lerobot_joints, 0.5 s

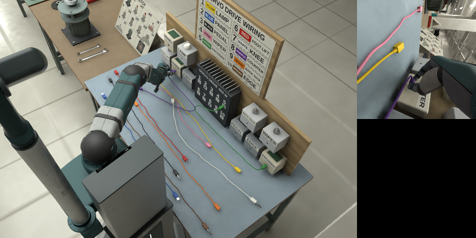R joints 58 84 58 -24 -64, 456 -675 857, -15 -78 -60, 98 -21 3, 2, tips 17 34 124, 16 58 125, 7 45 63. Torso joints 766. Base. Camera -527 184 2158, 44 -41 -80, -68 -73 0
{"j1.pos": 57.9, "j2.pos": 84.3, "j3.pos": 57.6, "j4.pos": -24.1, "j5.pos": -64.2, "grip.pos": 3, "thumb_x.pos": 17.4, "thumb_y.pos": 33.8, "thumb_z.pos": 124.4, "index_x.pos": 15.8, "index_y.pos": 57.9, "index_z.pos": 125.3, "middle_x.pos": 6.7, "middle_y.pos": 44.5, "middle_z.pos": 63.1, "t1.pos": 766.4, "forward.pos": 0.0, "left.pos": 0.0, "turn_left.pos": 0.0}

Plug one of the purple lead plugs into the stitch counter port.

{"j1.pos": 58.7, "j2.pos": 86.8, "j3.pos": 52.0, "j4.pos": -21.6, "j5.pos": -64.1, "grip.pos": 0, "thumb_x.pos": 20.2, "thumb_y.pos": 64.1, "thumb_z.pos": 111.2, "index_x.pos": 21.7, "index_y.pos": 29.9, "index_z.pos": 111.8, "middle_x.pos": 6.6, "middle_y.pos": 44.6, "middle_z.pos": 63.1, "t1.pos": 766.3, "forward.pos": 0.0, "left.pos": 0.0, "turn_left.pos": 0.0}
